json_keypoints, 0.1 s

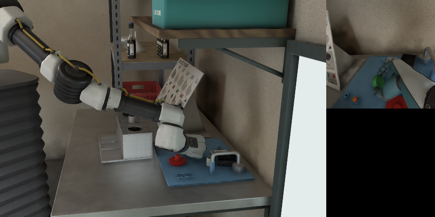R 413 -606 35, 48 62 -61, 79 -61 0, 35, tips 15 20 124, 24 69 125, 6 70 125, -10 40 64, -22 39 57. Base. Camera -487 -1278 517, 72 63 -29, 66 -75 0
{"arm": {"points": [355.1, -680.9, 108.3, 391.4, -589.3, 34.5, 434.5, -622.6, 34.5], "thumb": [14.9, 20.1, 124.4], "index": [23.7, 69.2, 125.4], "middle": [6.4, 70.1, 125.4], "ring": [-10.0, 40.4, 63.8], "little": [-21.5, 39.2, 57.3]}, "base": [0.0, 0.0, 0.000]}

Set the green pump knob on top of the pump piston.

{"arm": {"points": [355.2, -680.9, 108.2, 397.4, -593.9, 34.5, 428.7, -618.1, 34.5], "thumb": [17.9, 50.1, 115.4], "index": [21.7, 54.2, 121.3], "middle": [5.4, 55.1, 120.4], "ring": [-10.0, 40.4, 60.8], "little": [-20.5, 40.2, 55.3]}, "base": [0.0, 0.1, 0.000]}
